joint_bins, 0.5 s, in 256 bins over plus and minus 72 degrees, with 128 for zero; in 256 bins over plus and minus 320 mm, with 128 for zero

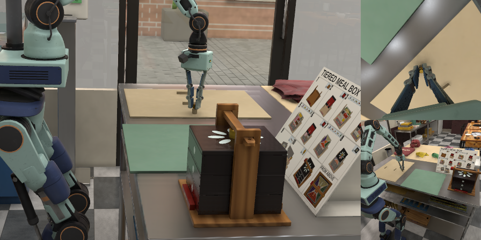R joints -17 45 -17 100 19 38 -71, 537 36 50, 0 0 -100, -87 50 0, 14. Torso joints 377. Base. Camera 185 -1966 578, 14 95 -28, 99 -14 5

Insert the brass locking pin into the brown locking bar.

125 120 123 128 127 136 129 11 128 128 128 128
